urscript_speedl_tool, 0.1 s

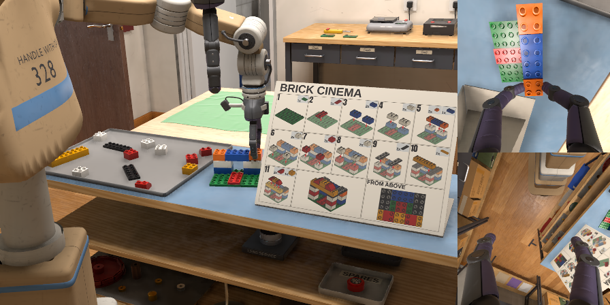R -33 184 825, 0 100 0, -6 0 100, 126, tips 0 -74 146, 0 74 147. L 45 525 1384, 0 100 1, 18 -1 98, 25, tips 0 20 145, 0 -21 146. Base. Camera 594, -2 36 93, 100 5 0

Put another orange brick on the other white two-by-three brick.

speedl(in_tool([0.000, 0.000, 0.000, 0.00, 0.00, 0.00]), a=5) # right
rq_move(0) # right
set_thumb([0.000, 0.000, 0.000]) # right
set_index([0.000, 0.000, 0.000]) # right
speedl(in_tool([-0.002, -0.002, 0.032, 0.00, 0.00, 0.00]), a=5) # left
rq_move(236) # left
set_thumb([0.000, 0.000, 0.000]) # left
set_index([0.000, 0.000, 0.000]) # left
set_base([0.000, 0.000, 0.00])
